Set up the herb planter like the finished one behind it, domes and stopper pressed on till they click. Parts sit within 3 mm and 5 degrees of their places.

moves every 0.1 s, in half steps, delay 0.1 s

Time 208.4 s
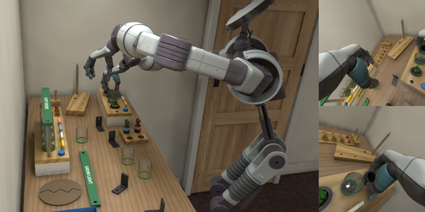C523 R448689731500600503411498546042t522526653i534589655m509589655e557653795 L442639654499600501596501472062t521483653i534401654m509401655e521575544

R500528498
R500518498
R500508500
hold
hold
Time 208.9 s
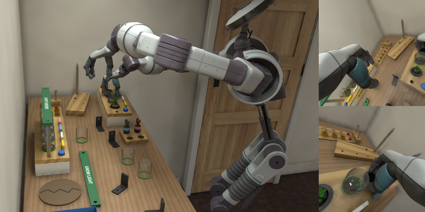C523 R448694731500600503411498546042t522526653i534588654m509589655e557655795 L442639654499600501596501472062t521483653i534401654m509401655e521575544

hold
Rt501508499i499496500m500496499 L513516498500502500500t500498500i500502500m500502500
R500498500t500503500i500499500m500499500 L527534495500506500500t500495500i500505500m500505500
Rt500499500i500500499m500501500e501492504 L544556489500510500500m500505500e511522471
Ri500500499 L557570487500512500500t500496500i500505500m500505500e514526466
Rt500499500i500501500m500501500 L565580487500512500500t500496500i500504500m500504500e514532464
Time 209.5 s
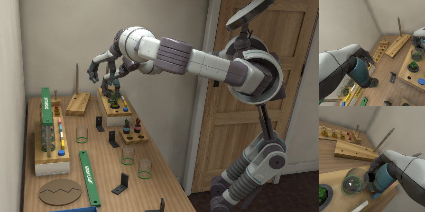C523 R448694731500600503411498546044t522525653i534589654m509589655e557654795 L448648653499600500595501468054t521479653i534405654m509406655e523579539

Rm500501500 L567584487500514498500t500499500i500500501m500501500e512540464
Rt500497500i500503501m500503500 L567584487500514498500t500496499i500501500m500503499e514544466
R500498500t500499500i500501500m500502500 L567584487500514498500t500498500m500501500e514542468
R500482500t500495500i500504500m500505500 L565580487502514500500t500497500i500503500m500502500e515540470
R500462500500498500500t500495500i500505500m500506500 L565580487500514500500t500500501i500501500m500499500e513542474
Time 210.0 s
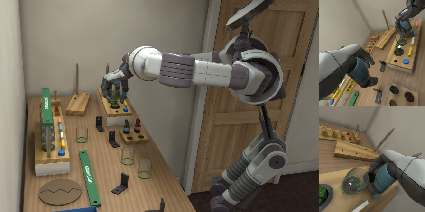C523 R448694731500600503411498546049t522523653i534592655m509592655e557654795 L464667650499600501590501457046t522475653i534408654m509409654e526588531

R495430495500496500500i500505500e488470500 L555562489500510500500t500501500e512532480
R490412488498492500500e480460497 L542550491500508498500
R481394482498488500500e473452493 L525530496
R479400478498484498500e469456491 L517526497500504498500
R475390478500482500500e468452486
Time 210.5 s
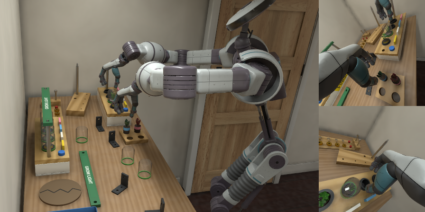C523 R446675729499600502409498541059t522518653i534597655m509598655e553646795 L477683647499600501586501450046t522476653i534409654m509409654e529596526

R477390478500480500500e468450484 L502502500
R477392478498482500500e467450482
R478392476498482500500e465448480
R477390478498482500500e467446478
R477388478498482500500e468444476
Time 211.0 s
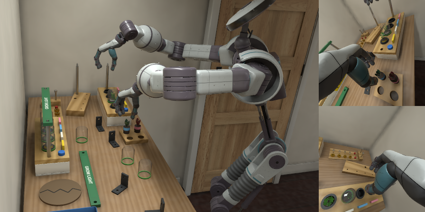C523 R439644722500600502403499524059t522518653i534597655m509598655e542630789 L478684648499600501586501449047t522476653i534409654m509409654e529596526

R479390478498484500500e466442472
R479392478498484500500e469444470
R479388478498484500500e471442469
R479394478500484500500e471440467
R483410483500486502500e475446469
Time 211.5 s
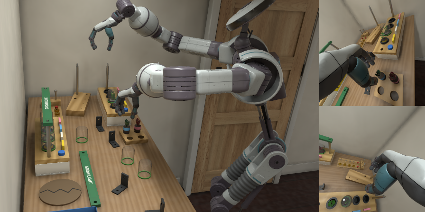C523 R434615716500600500400500509059t522518653i534597655m509598655e534614781 L478684648499600501586501449047t522476653i534409654m509409654e529597526

R486428485500488502500
R491452492
R495474495500496500500
R498490500
hold
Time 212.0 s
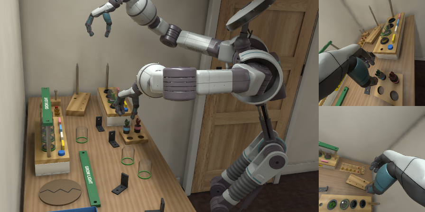C523 R431601713500600500400500501059t522518653i534597655m509598655e531608776 L478684647499600501586501449047t522476653i534409654m509409654e529597526

hold
L501516504
L503532509
L503550509
L501556506e485526514
